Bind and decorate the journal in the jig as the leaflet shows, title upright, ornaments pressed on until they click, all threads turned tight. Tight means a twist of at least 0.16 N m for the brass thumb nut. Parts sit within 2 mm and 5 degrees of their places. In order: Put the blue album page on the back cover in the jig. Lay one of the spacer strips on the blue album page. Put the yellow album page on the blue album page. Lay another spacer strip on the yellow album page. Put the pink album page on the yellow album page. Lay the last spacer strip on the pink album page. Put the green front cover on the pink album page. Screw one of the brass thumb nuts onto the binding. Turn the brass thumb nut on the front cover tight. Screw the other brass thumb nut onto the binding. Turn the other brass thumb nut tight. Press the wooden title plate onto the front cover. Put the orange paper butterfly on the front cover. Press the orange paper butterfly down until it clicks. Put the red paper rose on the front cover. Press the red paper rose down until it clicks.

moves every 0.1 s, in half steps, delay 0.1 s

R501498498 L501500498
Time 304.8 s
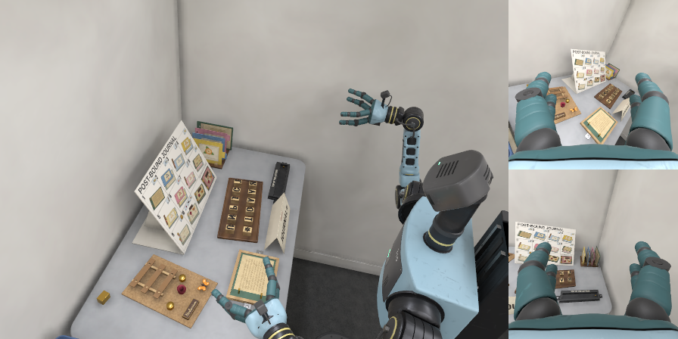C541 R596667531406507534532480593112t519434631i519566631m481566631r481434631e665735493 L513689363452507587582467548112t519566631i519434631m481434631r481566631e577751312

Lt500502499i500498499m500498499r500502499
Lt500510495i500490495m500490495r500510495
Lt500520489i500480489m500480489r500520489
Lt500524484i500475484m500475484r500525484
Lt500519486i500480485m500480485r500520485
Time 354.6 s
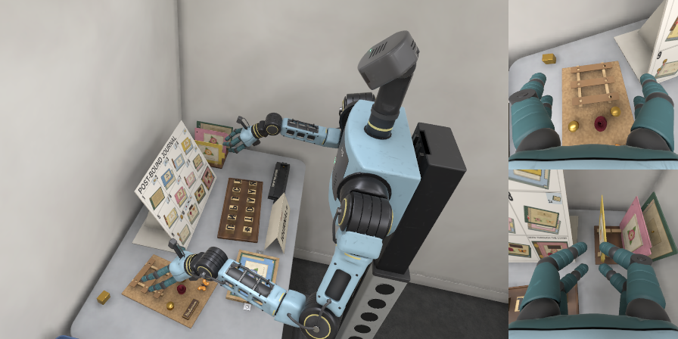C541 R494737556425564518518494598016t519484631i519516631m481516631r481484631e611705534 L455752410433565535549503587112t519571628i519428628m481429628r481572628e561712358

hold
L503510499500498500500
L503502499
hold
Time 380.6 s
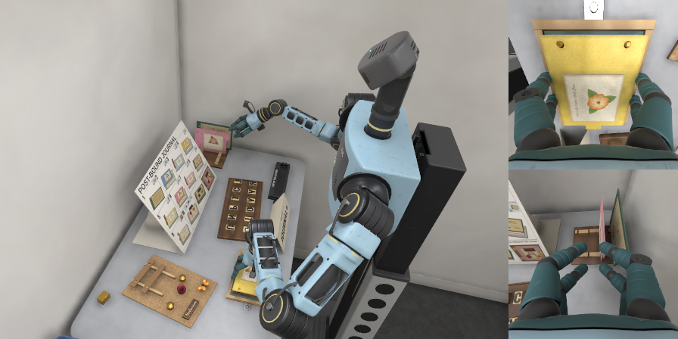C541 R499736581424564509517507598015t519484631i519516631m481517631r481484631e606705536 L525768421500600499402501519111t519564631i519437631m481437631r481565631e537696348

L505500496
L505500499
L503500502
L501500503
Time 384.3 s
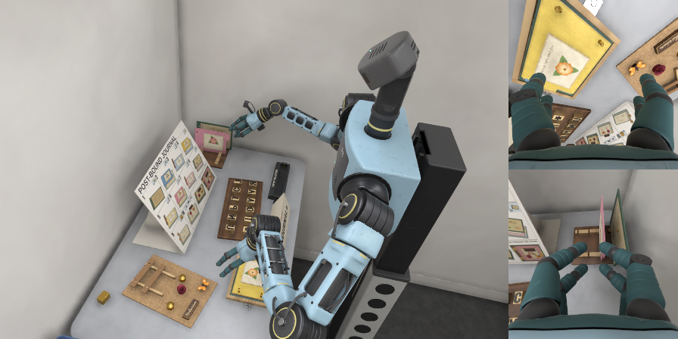C541 R499736581424564508517507598015t519484631i519516631m481517631r481484631e606705536 L512752420474596512414483452112t518571628i519428628m481429628r481571628e542693339

L444482493549410519500
L441484494553412516500
L441486494557412514500
L441490494561414510500
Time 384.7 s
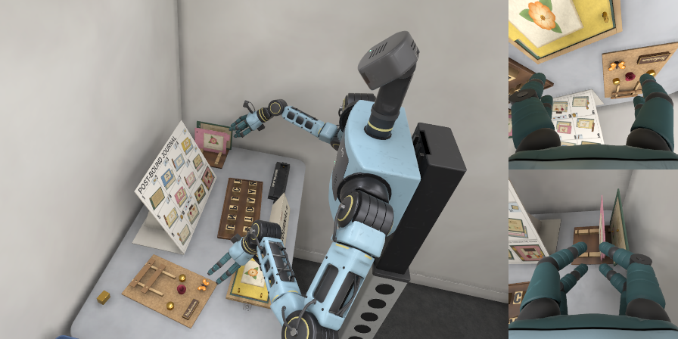C541 R499736581424564508517507598015t519484631i519516631m481517631r481484631e606705536 L502749419456587520454497411112t518571628i519428628m481429628r481571628e549694336

L439490493566414505500
L438492495571416501500
L437494494574418499500e549534519
L435494493576420495500
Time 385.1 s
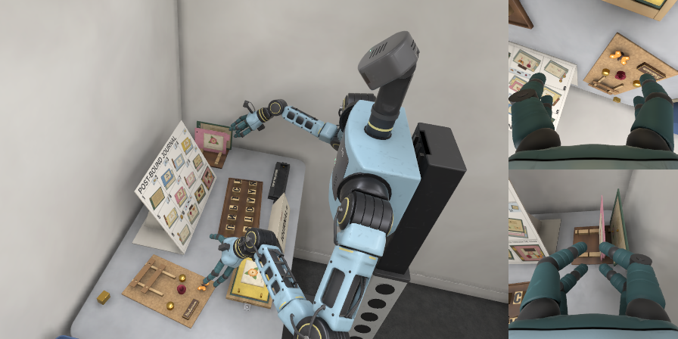C541 R499736581424564508517507598015t519484631i519516631m481517631r481484631e606705536 L490747419441577526503534406112t518571628i519428628m481429628r481571628e555697336

L435496493578420489500
L432498494580422485500
L432500494583422480500
L432502494584424479500
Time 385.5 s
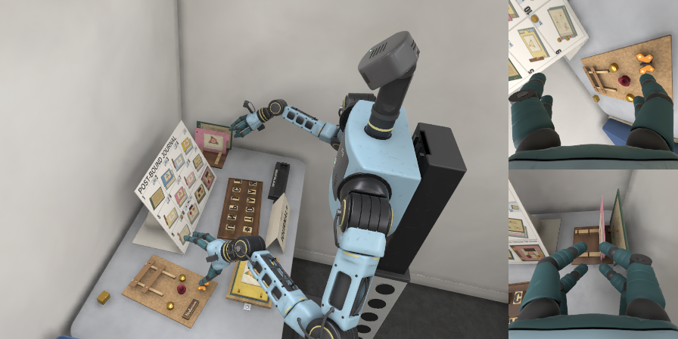C541 R499736581424564509517507598015t519484631i519516631m481517631r481484631e606705536 L478746418433568530544569442112t518571628i519428628m481429628r481571628e563704341

L432504494586426475500
L431506495585426472500
L430508494585426468500
L429510496584428465500
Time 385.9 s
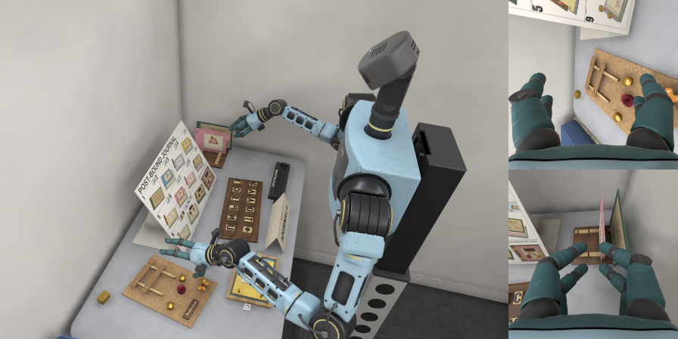C541 R499736581424564509517507598015t519484631i519516631m481517631r481484631e606705536 L466746417429563532568573506112t518571628i519428628m481429628r481571628e567711353

L429514496585428463500
L430518497584430462500
L435524497577432461500
L441528499570440462500
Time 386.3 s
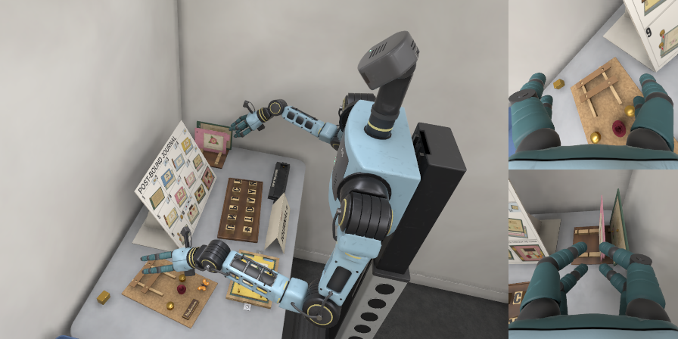C541 R499736581424564509517507598015t519484631i519516631m481517631r481484631e606705536 L453749416429562533565539565112t518571628i519428628m481429628r481571628e565716369

L453534501557452468500
L467536502542464478500
L482534503524480486500
L493528501510490494500
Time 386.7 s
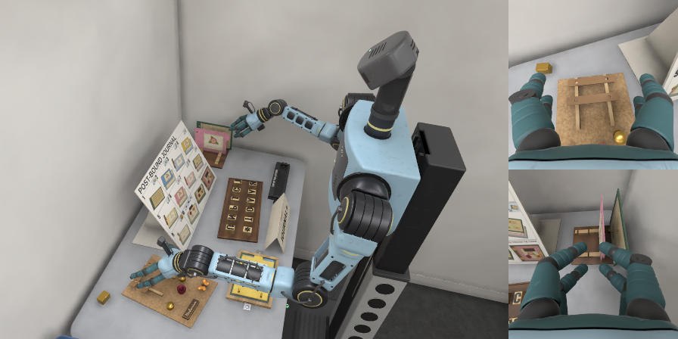C541 R499736581424564509517507598015t519484631i519516631m481517631r481484631e606705536 L445755416431564534547503588112t518571628i519428628m481429628r481571628e558716381

L500516500
hold
hold
hold
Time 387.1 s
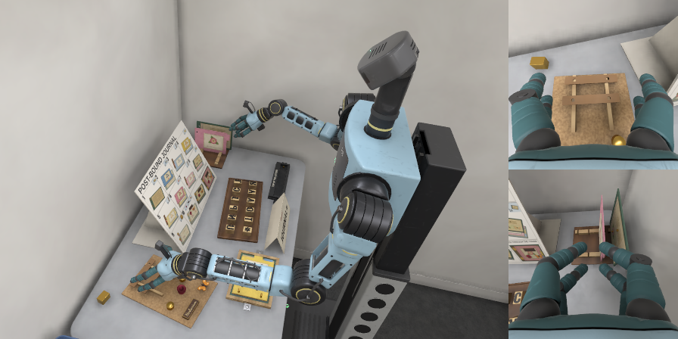C541 R499736581424564508517507598015t519484631i519516631m481517631r481484631e606705536 L444758416431564534545500590112t518571628i519428628m481429628r481571628e557715383

L498506499500498500500
L494512499500496500500
L492524498500494500500
L489532499500492500500
L494536499501492498500
